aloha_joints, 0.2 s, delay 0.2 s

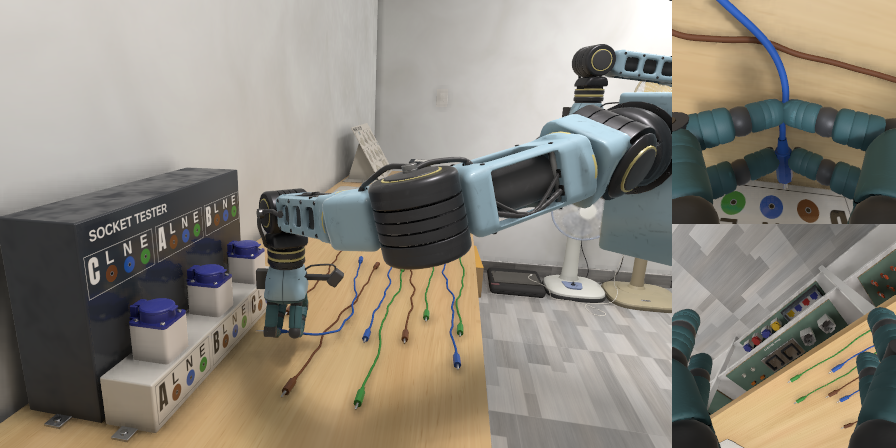R joints 146 69 -121 128 118 -96 -35, 345 -249 269, 0 0 -100, 0 100 0, 112, tips 19 -66 131, 19 66 131, -19 66 131, -19 -66 131. L joints 19 80 -29 93 79 -81 -31, 415 487 21, 0 0 -100, -77 64 0, 0, tips 19 5 108, 19 -6 108, -19 -11 107, -19 10 108. Torso joints 660. Base. Camera -222 856 416, 78 -57 -26, -59 -81 0
[0.326, 1.388, -0.507, 1.628, 1.384, -1.408, -0.545, 0.00, 0.019, 0.005, 0.108, 0.019, -0.006, 0.108, -0.019, -0.011, 0.107, -0.019, 0.010, 0.108, 2.544, 1.196, -2.108, 2.226, 2.060, -1.684, -0.607, 1.00, 0.019, -0.066, 0.131, 0.019, 0.066, 0.131, -0.019, 0.066, 0.131, -0.019, -0.066, 0.131, 0.660, 0.000, 0.000, 0.000]

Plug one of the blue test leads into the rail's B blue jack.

[0.346, 1.350, -0.518, 1.554, 1.362, -1.407, -0.808, 0.00, 0.019, -0.003, 0.102, 0.019, 0.007, 0.098, -0.019, 0.001, 0.099, -0.019, -0.002, 0.099, 2.545, 1.197, -2.108, 2.227, 2.060, -1.684, -0.607, 1.00, 0.019, -0.066, 0.131, 0.019, 0.066, 0.131, -0.019, 0.066, 0.131, -0.019, -0.066, 0.131, 0.661, 0.000, 0.000, 0.000]
